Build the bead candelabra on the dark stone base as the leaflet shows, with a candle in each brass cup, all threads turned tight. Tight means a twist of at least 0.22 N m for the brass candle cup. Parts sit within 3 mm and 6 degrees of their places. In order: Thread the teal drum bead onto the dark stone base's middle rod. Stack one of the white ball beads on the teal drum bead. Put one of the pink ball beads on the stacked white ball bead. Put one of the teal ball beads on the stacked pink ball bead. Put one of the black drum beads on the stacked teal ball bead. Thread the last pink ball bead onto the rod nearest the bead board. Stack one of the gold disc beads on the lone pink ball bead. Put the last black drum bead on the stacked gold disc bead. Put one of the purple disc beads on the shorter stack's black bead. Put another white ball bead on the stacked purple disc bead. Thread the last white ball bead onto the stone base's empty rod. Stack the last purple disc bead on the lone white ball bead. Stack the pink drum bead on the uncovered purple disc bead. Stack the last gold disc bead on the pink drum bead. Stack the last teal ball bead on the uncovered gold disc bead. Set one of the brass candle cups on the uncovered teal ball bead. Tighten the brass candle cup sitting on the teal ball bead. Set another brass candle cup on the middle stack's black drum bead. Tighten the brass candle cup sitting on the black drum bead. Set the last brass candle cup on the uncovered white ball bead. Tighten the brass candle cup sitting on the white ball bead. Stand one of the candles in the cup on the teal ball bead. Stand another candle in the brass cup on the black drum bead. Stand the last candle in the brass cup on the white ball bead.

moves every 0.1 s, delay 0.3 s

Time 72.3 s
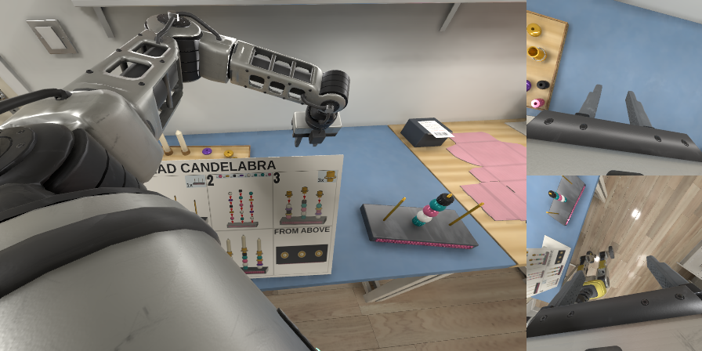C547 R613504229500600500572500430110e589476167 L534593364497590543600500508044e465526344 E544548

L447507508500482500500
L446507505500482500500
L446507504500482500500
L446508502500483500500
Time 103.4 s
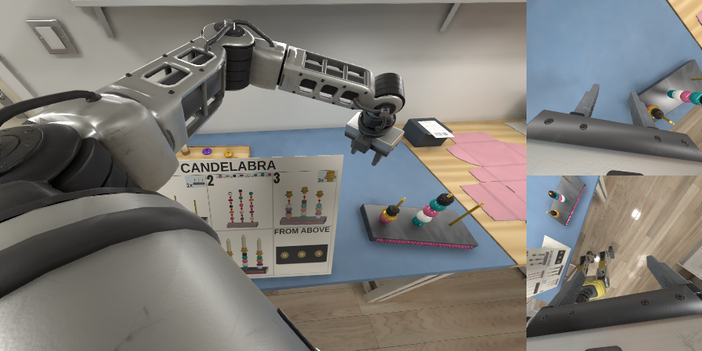C548 R613504229500600500572500430110e589476167 L575593351530592525563500422053e490528340 E544548

L455512518501513499500e454505504
L452512510500513500500e453505500
L451511503500512500500e451504496
L451512496500512499500e453504493
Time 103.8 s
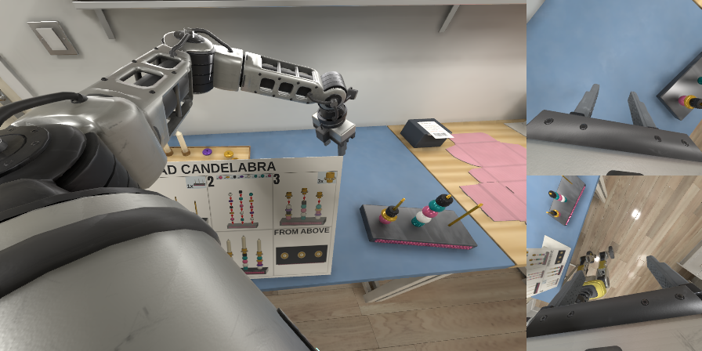C547 R613504229500600500572500430110e589477167 L558599364535592519548500412053e472531344 E544548

L451512491500512500500
L451512489500512500500
L451512488500513500500
L450512487500513500500
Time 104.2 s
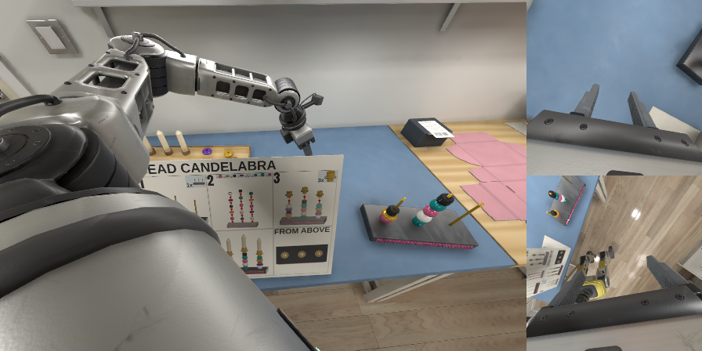C547 R613504229500600500572500430110e589476167 L536603365539591512530500405053e450532342 E544548

L451511487500512499500
L451511488499511500500
L450512488499507500500
L450512489
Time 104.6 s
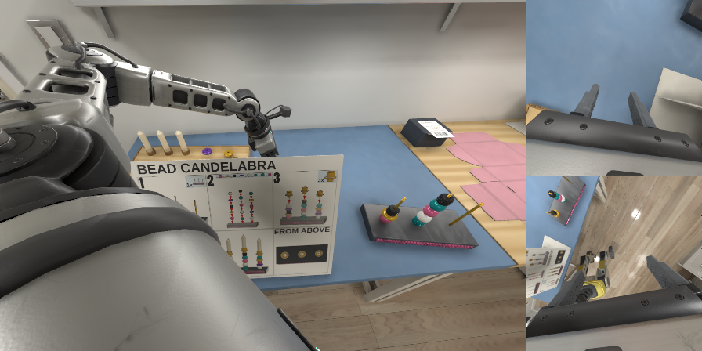C547 R613503229500600500572500430110e589476167 L514608359542591505511501401053e430534334 E544548

L450512489
L452511489
L457510490e478496473
L465508492e483499477
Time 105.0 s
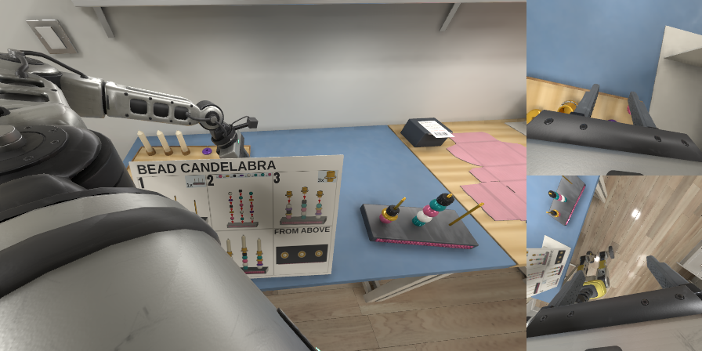C547 R613504229500600500572500430110e589476167 L492613354543591501503500400053e414533322 E544548

L480505495
hold
hold
hold
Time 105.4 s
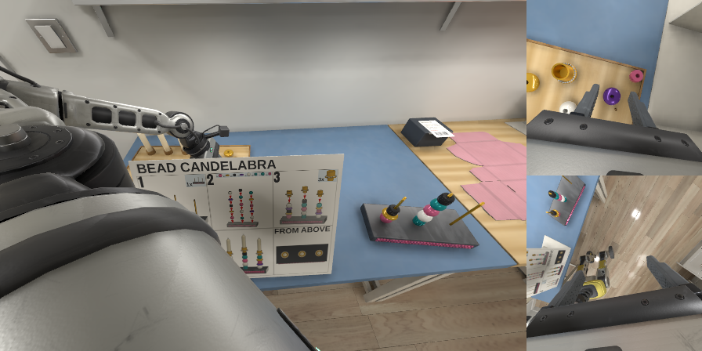C547 R613503229500600500572500430110e589476167 L474617350543590501503500400053e404531310 E544548

L500510501
L500520501
L500523501
L500520500
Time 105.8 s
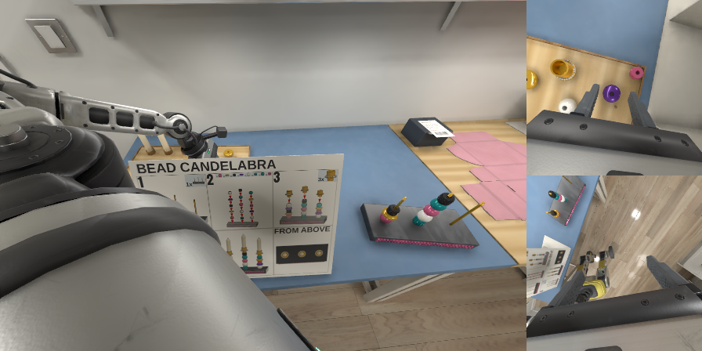C547 R613503229500600500572500430110e589476167 L474617350542591501503500400053e403531309 E544548

L500512499
hold
hold
L500500500501500500476
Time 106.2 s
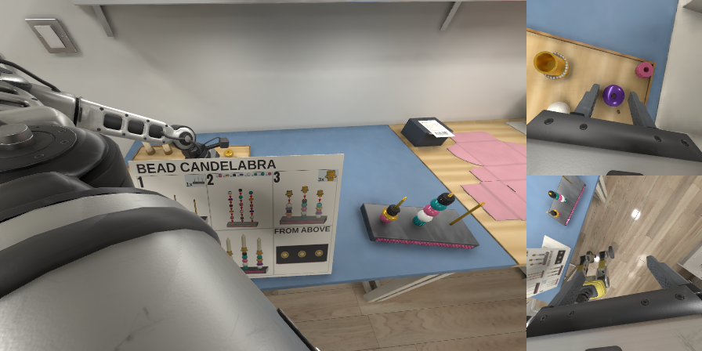C548 R613503229500600500572500430110e589476167 L474627350542591501503500400053e406532314 E544548

hold
hold
hold
hold
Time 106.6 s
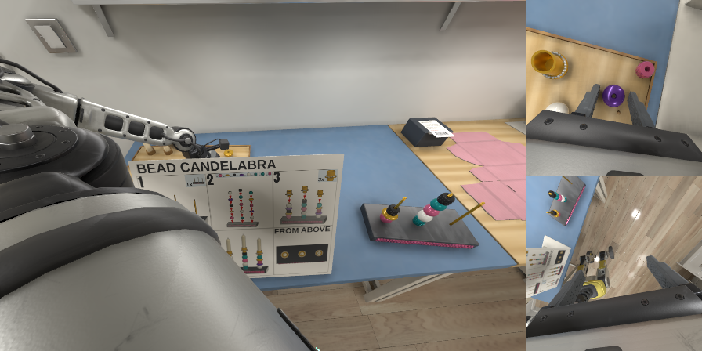C547 R613503229500600500572500430110e589476167 L474627350542591502503501400039e407532314 E544548

hold
L503484500500503500500
L509470500500506500500
L523473500499509501500
L537482500499512500500
L547488500500514500500
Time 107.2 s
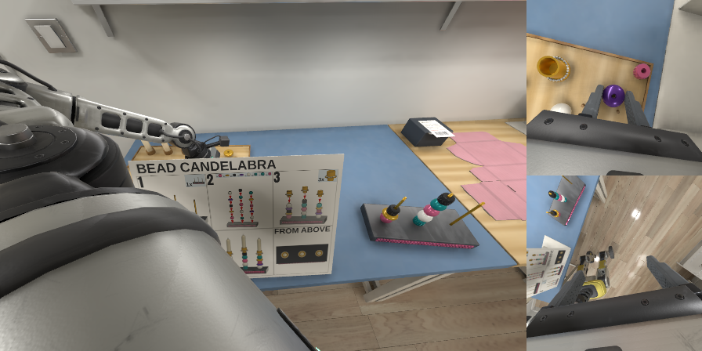C548 R613503229500600500572500430110e589476167 L475622350542591501500501400039e406532313 E544548

L550490500500514500500
L551490500500514500500e534503532
L551489500500514500500e538499532
L551490499500514500500e542498529
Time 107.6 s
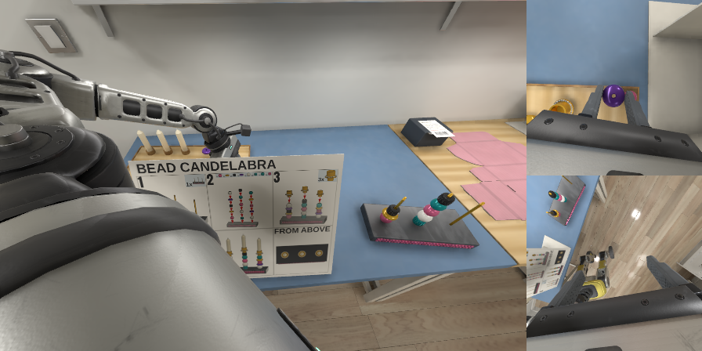C548 R613503229500600500572500430110e589476167 L492615350541591492481500402039e411533320 E544548

L551490499500514499500
L550490496500514500500
L550489494501514500500
L549488492501514499500
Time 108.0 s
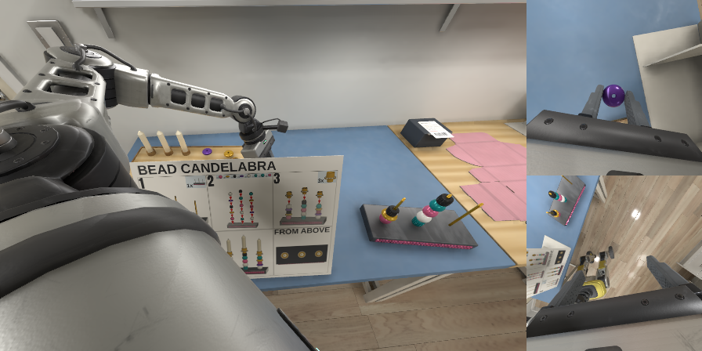C547 R613504229500600500572500430110e589477167 L515611350538591483460500408039e429534334 E544548

L549488489500514499500
L548489486500513500500e550497508
L547489484500510500500e547495504
L547488482500505500500
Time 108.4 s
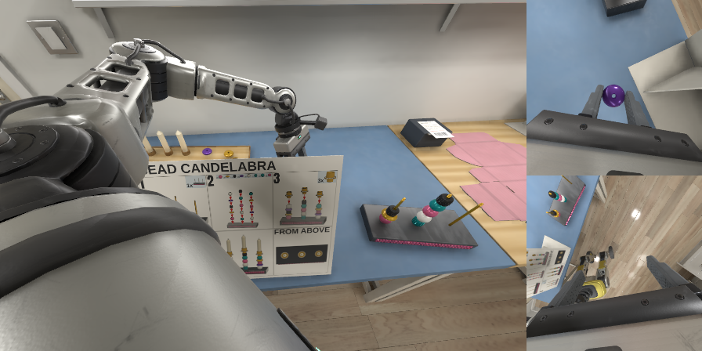C547 R613504229500600500572500430110e589477167 L537606347534591475441500420039e449535342 E544548

L546487480
L545487477
L544487474
L542488472
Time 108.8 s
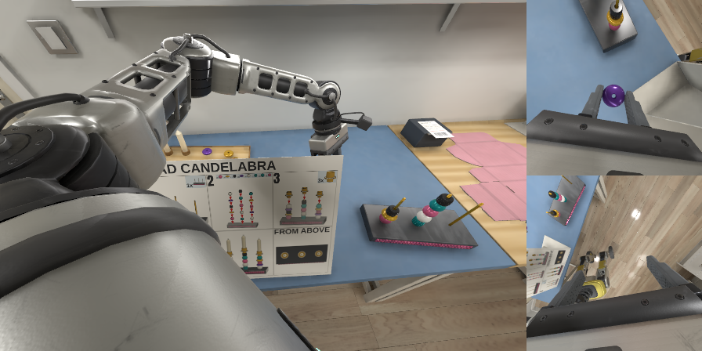C547 R613504229500600500572500430110e589477167 L558601339530591471431499428039e470533344 E544548

L539488472
L535489474
L528491478e526494489
L516495487e514495493
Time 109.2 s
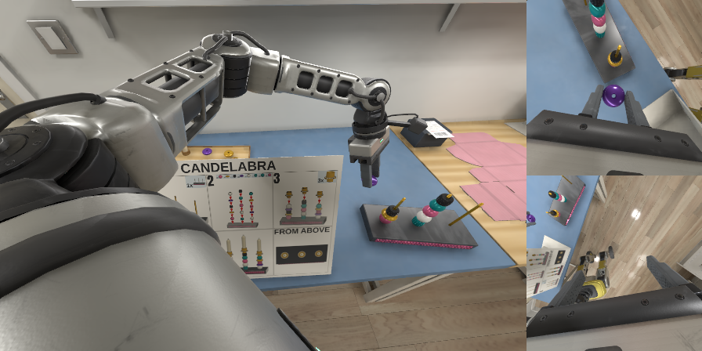C547 R613504229500600500572500430110e589477167 L577595327530591471431499427039e488532341 E544548

Le503498498
hold
hold
hold
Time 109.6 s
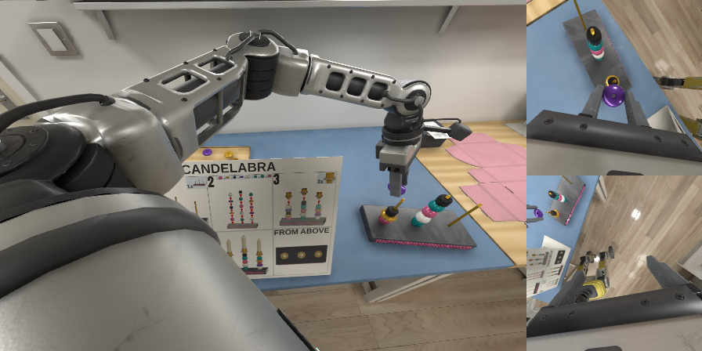C547 R613504229500600500572500430110e590476167 L587593319530591471431500427039e499530336 E544548

L500500500
L504501496
L511501490
L513503488
L510506491
